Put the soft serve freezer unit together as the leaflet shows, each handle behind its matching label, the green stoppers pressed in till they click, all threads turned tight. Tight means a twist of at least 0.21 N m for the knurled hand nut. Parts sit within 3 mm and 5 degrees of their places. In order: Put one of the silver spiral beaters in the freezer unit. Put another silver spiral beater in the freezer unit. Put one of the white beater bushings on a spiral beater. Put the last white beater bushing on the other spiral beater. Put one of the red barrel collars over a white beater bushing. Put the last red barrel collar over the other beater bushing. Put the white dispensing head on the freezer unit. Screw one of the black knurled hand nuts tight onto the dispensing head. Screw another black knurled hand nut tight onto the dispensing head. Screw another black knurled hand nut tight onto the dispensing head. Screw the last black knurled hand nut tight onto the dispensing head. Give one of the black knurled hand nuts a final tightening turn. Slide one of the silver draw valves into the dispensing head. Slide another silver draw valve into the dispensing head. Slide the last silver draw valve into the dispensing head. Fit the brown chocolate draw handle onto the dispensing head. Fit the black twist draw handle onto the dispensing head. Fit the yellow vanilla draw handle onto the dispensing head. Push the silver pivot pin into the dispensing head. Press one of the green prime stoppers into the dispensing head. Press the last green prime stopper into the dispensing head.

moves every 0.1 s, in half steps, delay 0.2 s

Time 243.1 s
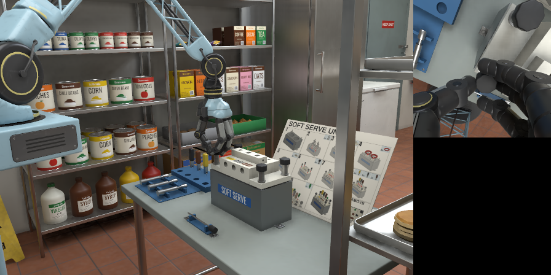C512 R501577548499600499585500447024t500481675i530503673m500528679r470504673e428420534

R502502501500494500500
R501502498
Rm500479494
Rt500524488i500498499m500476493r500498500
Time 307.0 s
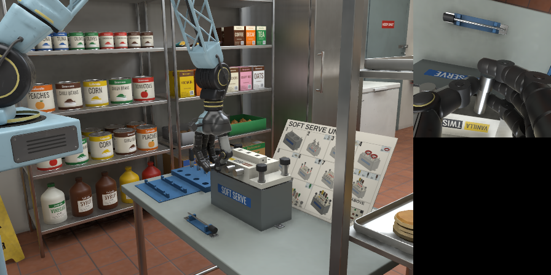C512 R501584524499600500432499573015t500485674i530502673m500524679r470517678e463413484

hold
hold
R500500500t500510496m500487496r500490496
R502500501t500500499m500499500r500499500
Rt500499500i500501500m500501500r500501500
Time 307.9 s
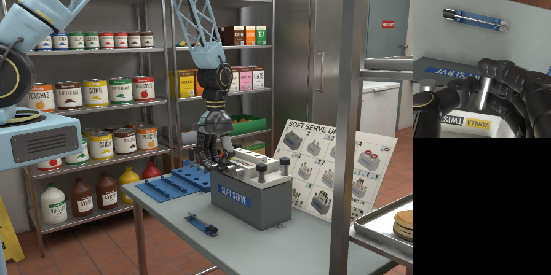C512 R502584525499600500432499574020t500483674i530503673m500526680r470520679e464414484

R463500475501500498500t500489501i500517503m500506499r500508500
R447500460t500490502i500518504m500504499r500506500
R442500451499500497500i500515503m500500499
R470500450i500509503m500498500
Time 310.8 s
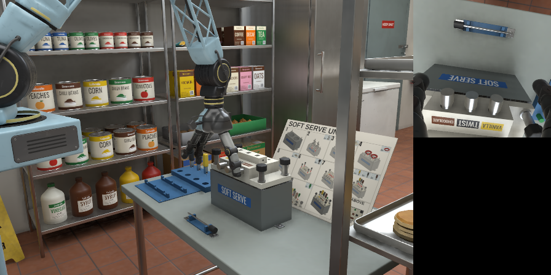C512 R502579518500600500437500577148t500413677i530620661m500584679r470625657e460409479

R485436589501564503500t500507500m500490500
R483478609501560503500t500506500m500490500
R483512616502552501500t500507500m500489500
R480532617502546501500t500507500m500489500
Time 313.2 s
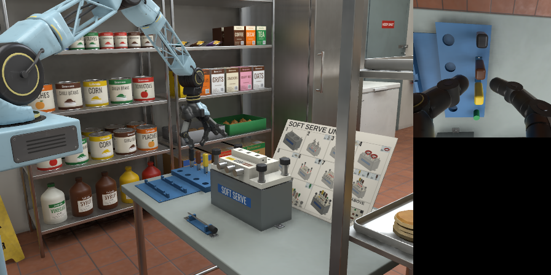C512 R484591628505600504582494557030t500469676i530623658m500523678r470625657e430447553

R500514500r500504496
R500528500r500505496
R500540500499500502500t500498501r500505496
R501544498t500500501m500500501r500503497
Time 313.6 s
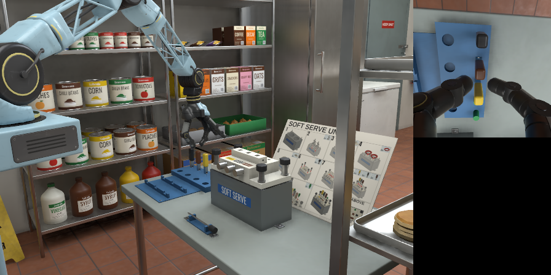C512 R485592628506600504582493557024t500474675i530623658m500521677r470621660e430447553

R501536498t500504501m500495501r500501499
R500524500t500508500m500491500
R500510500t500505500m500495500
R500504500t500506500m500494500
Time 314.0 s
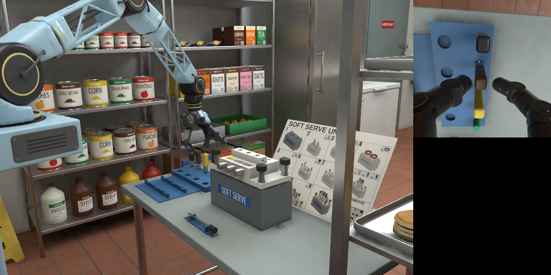C512 R485601628505600503582494557027t500474676i530624657m500524678r470623659e432453555

Rt500501500m500499500
Rt500507498i500497503m500489496r500500499
Rt500514494i500495505m500479490r500497503
Rt500519491i500493506m500472486r500493506
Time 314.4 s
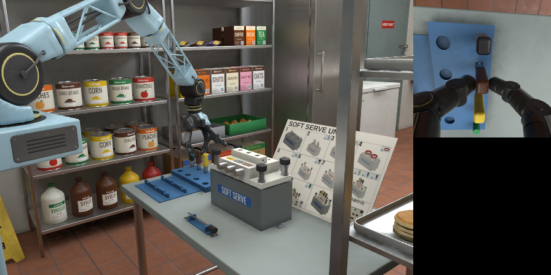C512 R485602628505600503582494557015t500479676i530624657m500518678r470623659e432454556

Rt500518492i500492506m500474487r500492506
Rt500518492i500492506m500473487r500492506
R500494500i500492506r500494505
R501474498i500492505r500493504
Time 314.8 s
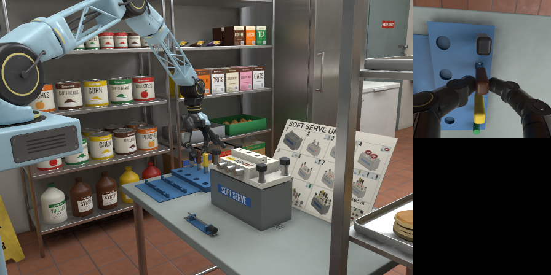C512 R485602628505600503582494557012t500481675i530616664m500516677r470614666e432454556

R501446498i500492505r500496503
R503408493i500492505
R506380485i500492505
R515366472i500492504
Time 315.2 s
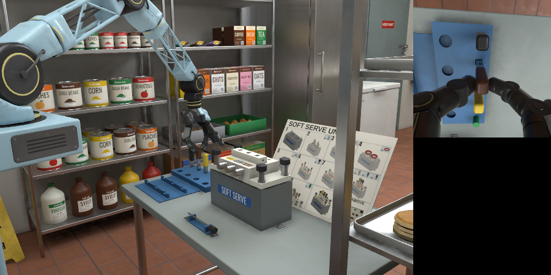C512 R485595627505600504582494557012t500481675i530606670m500516677r470605672e431450554

R523370453e484412447
R535382432498502499500
R542396415i500497501
R550414399
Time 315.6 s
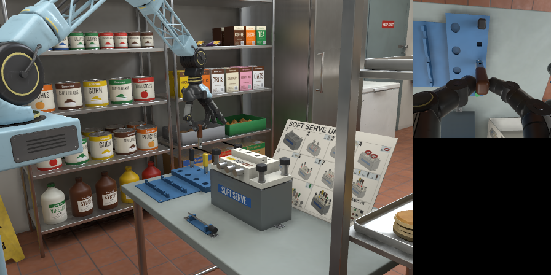C512 R488569621505600504582493557012t500481675i530598675m500516677r470607671e428433545

R556432389
R561450382
R561464378
R565476373
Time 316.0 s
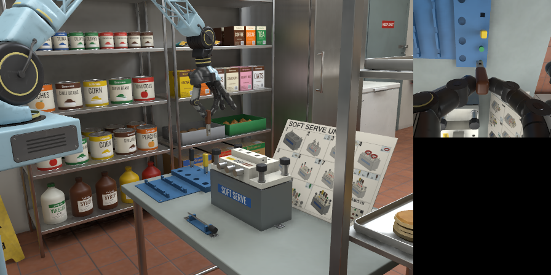C512 R498552600506600504582493556012t500481675i530595676m500516677r470608671e429417530

R563484372499502502500
R563488372
R562490374
R562492374
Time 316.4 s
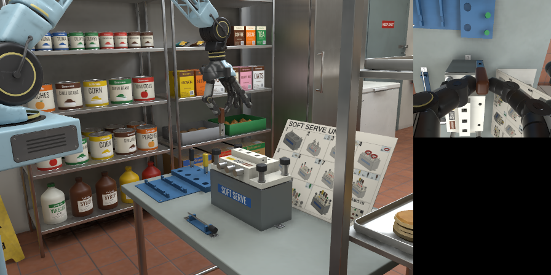C512 R511548574505600504583493556012t500481675i530595676m500516677r470608671e434409516

R562492374
R562496374
R561498378
R554502390
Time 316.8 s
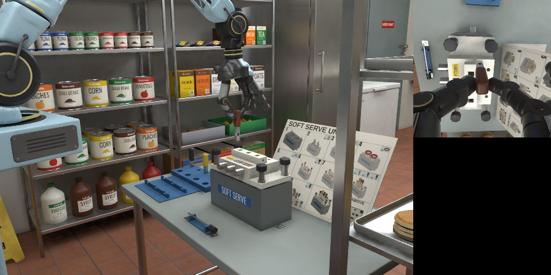C512 R523546548505600504583493556012t500481675i530595676m500516677r470608671e440404503

R546506409498502499500
R533512438
R518516464
R506510485
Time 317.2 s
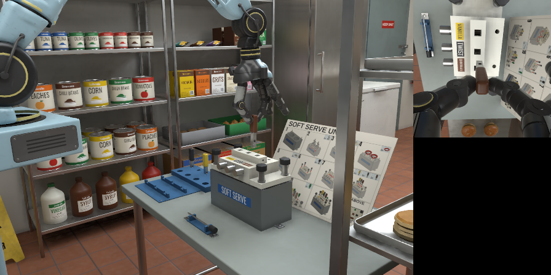C512 R534547527505600504583494555012t500481675i530595676m500516677r470608671e446403493

hold
R500498500
hold
R500500500
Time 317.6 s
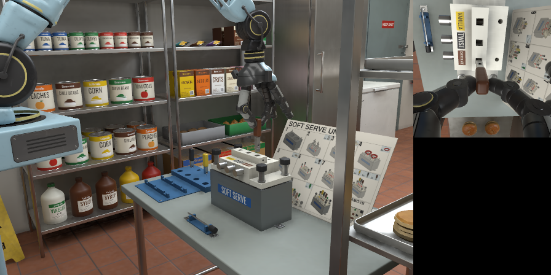C512 R535549524505600503583494555012t500481675i530595676m500516677r470608671e448404492

R498504499
R498508499
R500512500
R500512500
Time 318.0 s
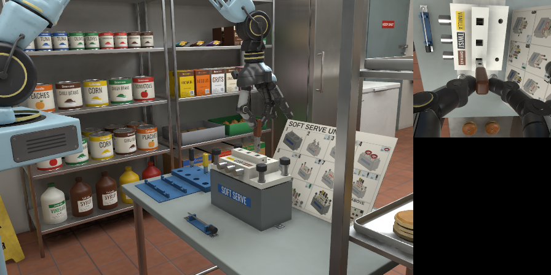C512 R535549523505600503583494555012t500481675i530595676m500516677r470608671e448404492

R500512500
R498512499
R500512500
R500512500
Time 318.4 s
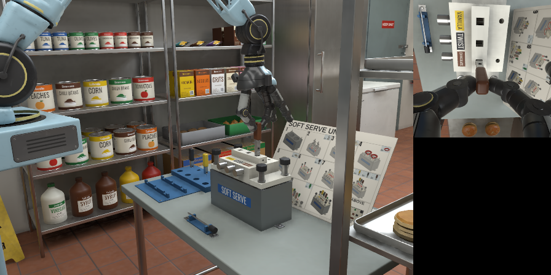C512 R535552523505600503583494555012t500481675i530595676m500516677r470608671e449405493

R500512500
R498512499
R498510499
R500510500
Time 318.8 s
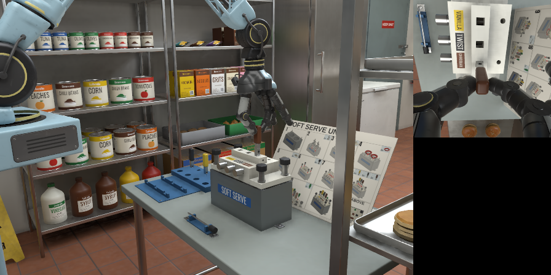C512 R535555523505600503583494555012t500481675i530595676m500516677r470608671e451407493

R500510500
R500512500
R500512500
R500512500
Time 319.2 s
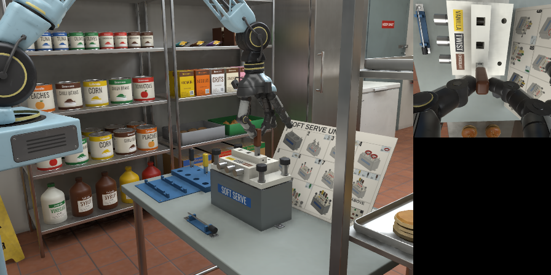C512 R535557523505600503583494555012t500481675i530595676m500516677r470608671e452408494

R500512500
R500510500
R500510500
R500506500
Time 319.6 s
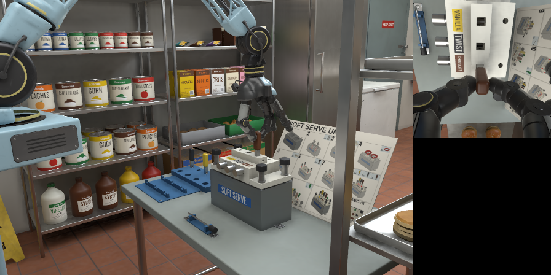C512 R535560524505600503583494555012t500481675i530595676m500516677r470608671e453409494

hold
R500500500
hold
hold
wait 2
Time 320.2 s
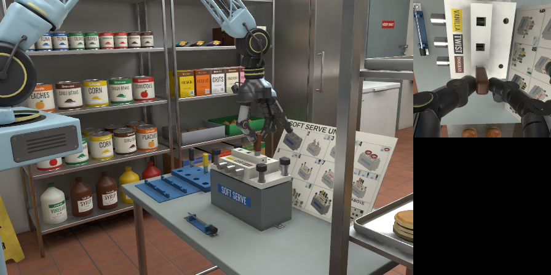C512 R535561524505600503583494555012t500481675i530595676m500516677r470608671e454409495

hold
Rt500512496m500482493
R501498498t500503499m500495499
Rt500499500m500501500
R500496500
R495484507t500499499m500500499
R488476521m500500499
R471488553t500497500m500503500
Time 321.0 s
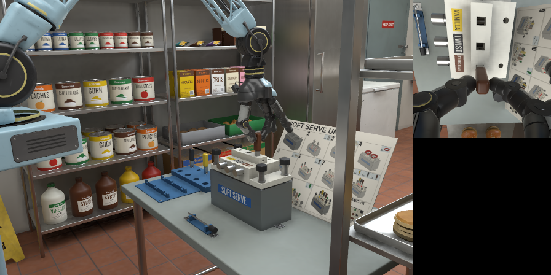C512 R535560524505600503583494555016t500479676i530595676m500519678r470608671e453409494

R455514588500500500500t500493500i500512494m500507500r500507495
R444532609i500520489
R443536613t500496501i500520488r500513490
R442534610i500516489r500510492
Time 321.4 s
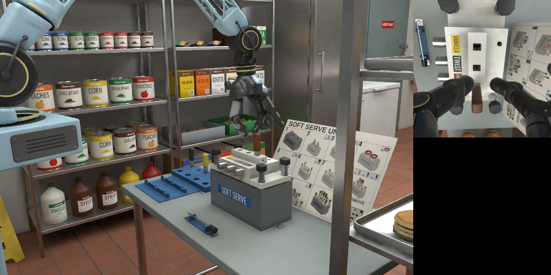C512 R528559536505600503583494555024t500475675i530601673m500523677r470610669e450408499

R441534612i500511491m500500501r500509493
R440536614i500507494r500506495
R441536612
R441536612503498499500i500505496
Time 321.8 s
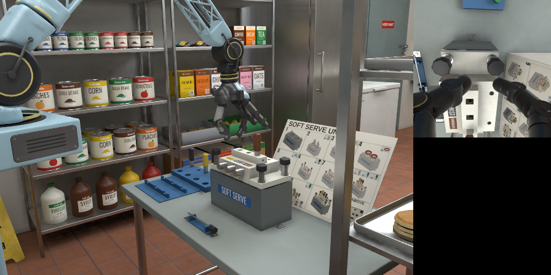C512 R517567560505600503583494555030t500473676i530621660m500526678r470622660e445413512

R441536612
R441534612i500503497
R441536612
R443536613500498500500
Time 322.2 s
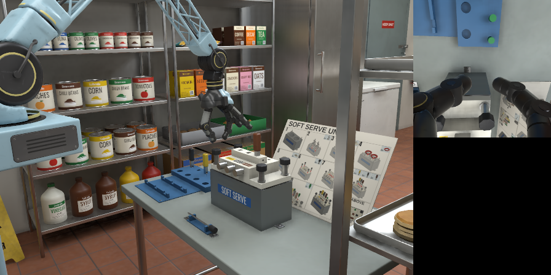C512 R505574583506600504583493555029t500473676i530624657m500525678r470624657e440421526

R443536613
R443534613
R442534610
R442534610
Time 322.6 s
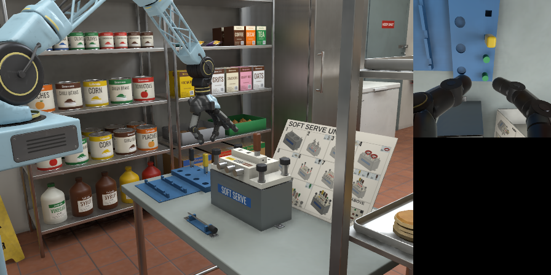C512 R493582606505600503583494556029t500473676i530624657m500525678r470624657e434431540

R443534607
R450530594
R459524576e471550540
R473516554e479536526
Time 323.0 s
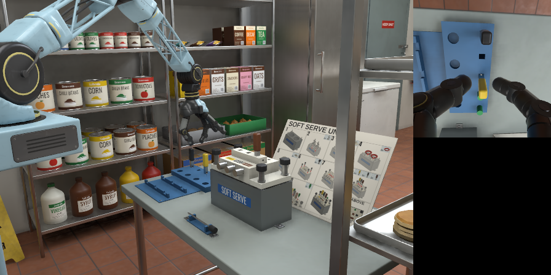C512 R482589628505600503583494556029t500473676i530624657m500525678r470624657e427443552

R482512534e487524516
R494506515
hold
hold
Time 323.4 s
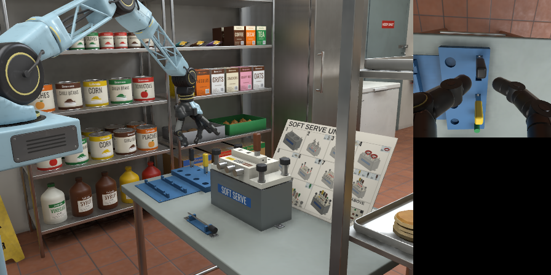C512 R477592639506600503583494556029t500473676i530624657m500525678r470624657e423452559

R500498500
hold
hold
R500522500500498500500
R500544500t500502500m500498500
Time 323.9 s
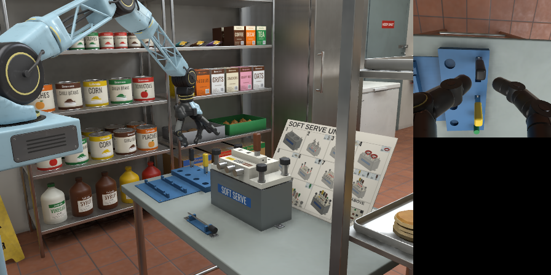C512 R477592639506600504583493556029t500473676i530624657m500525678r470624657e423452559

R502554501t500506500m500494500
R502542501
R501522498502500501500t500505500m500494500
Rt500505500m500494500
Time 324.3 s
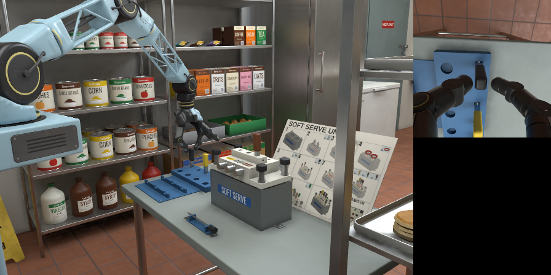C512 R477600639505600503582494557023t500476676i530624657m500522678r470624657e424457561

Rt500503500m500498500
Rt500507497i500497502m500489495r500499501
R500500500t500514494i500493506m500479490r500495504
Rt500519492i500492506m500472486r500492507
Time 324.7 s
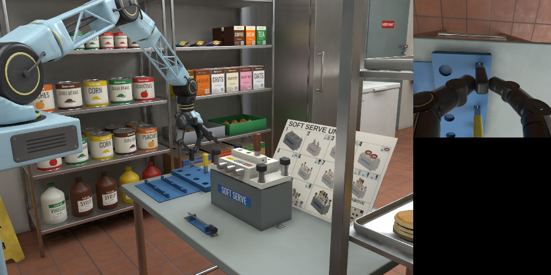C512 R477602639505600504582493557015t500479676i530624657m500518679r470624657e425459561

Rt500518492i500492506r500493506
Ri500492506r500492506
R500494500i500492505m500472487r500491506
R500476500i500492505r500493505
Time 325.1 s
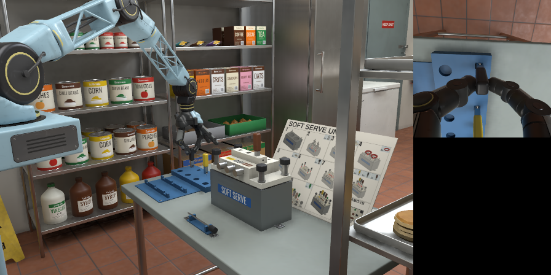C512 R477602639505600504582493557012t500481675i530615664m500516677r470617664e425459561

R501450496i500492505r500492505
R509416482i500492505r500492505
R518394464i500492504r500494503
R533390438i500492504r500496502
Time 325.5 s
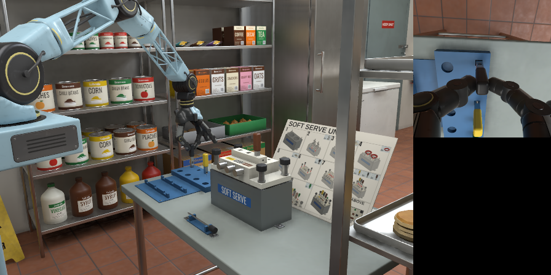C512 R477596639505600504582493557012t500481675i530605670m500516677r470607671e424456560

R541402417i500493504r500496502
R549418401r500495502
R552430394497502501500
R556440389r500496502
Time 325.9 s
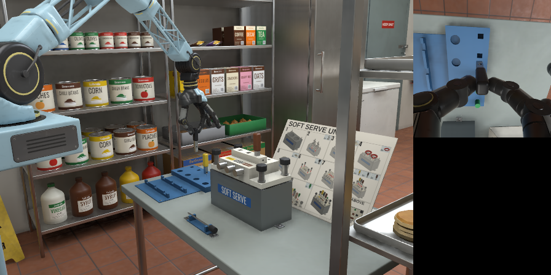C512 R483575626506600505582493557012t500481675i530596675m500516677r470601674e425437550

R557446387
R558452385
R558456383
R561460382
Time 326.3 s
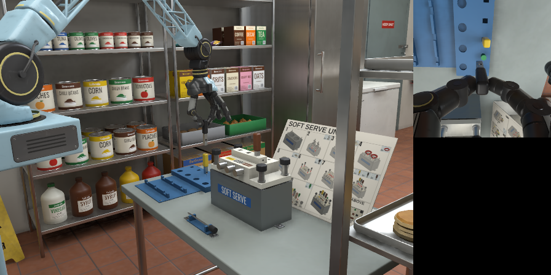C512 R494563603505600505582493556012t500481675i530595677m500516677r470596676e429422535

R559460381
R559462381
R558462383e514466441
R559466381
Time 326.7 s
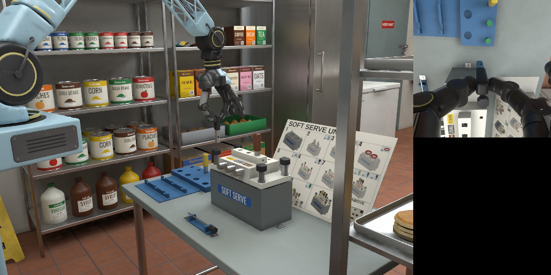C512 R506554579505600504582493556012t500481675i530595677m500516677r470596676e434412520

R559466381
R559472381
R558478385
R551492397498502499500
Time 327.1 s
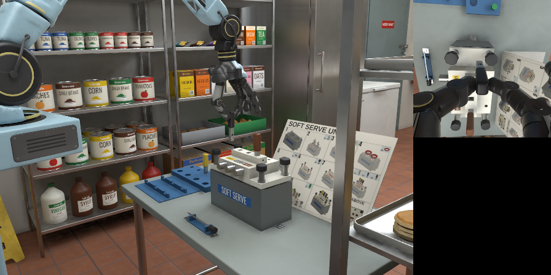C512 R518547554505600504582493556012t500481675i530595677m500516677r470596676e437405507

R543504416
R527516446
R515522474
R504516491
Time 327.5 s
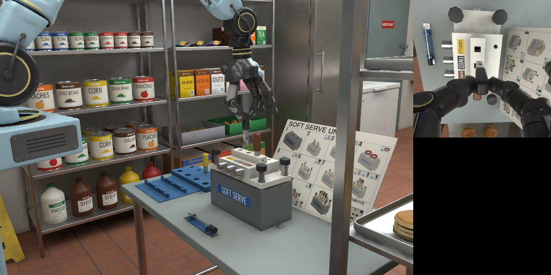C512 R528546534506600504583493556012t500481675i530595677m500516677r470596676e442403498

hold
hold
hold
R500500500
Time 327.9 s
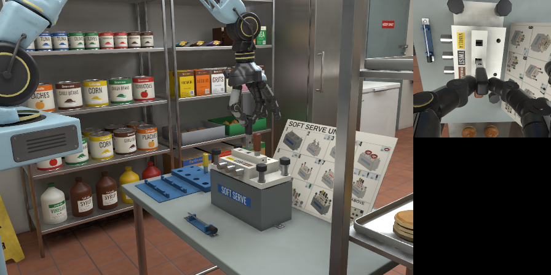C512 R529549532505600503583494556012t500481675i530595677m500516677r470596676e444404497

R500504500
R498510499500502500500
R497512501
R497512501
R500510500
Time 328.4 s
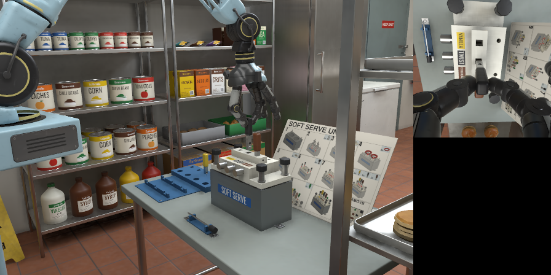C512 R529550532506600503583494555012t500481675i530595677m500516677r470596676e444404497

R500510500
R500512500
R498512499
R500512500
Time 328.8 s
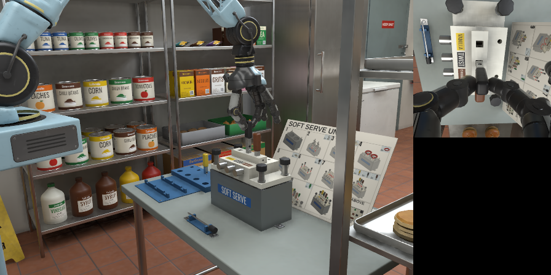C512 R529552532506600503583494555012t500481675i530595677m500516677r470596676e445405498

R500510500
R500512500
R500512500
R500512500
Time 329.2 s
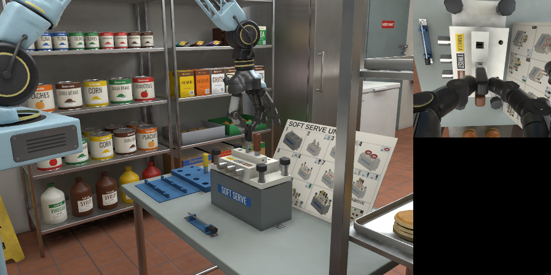C512 R529555532506600503583494555012t500481675i530595677m500516677r470596676e446406499

R500510500
R498510499
R500510500
R500512500
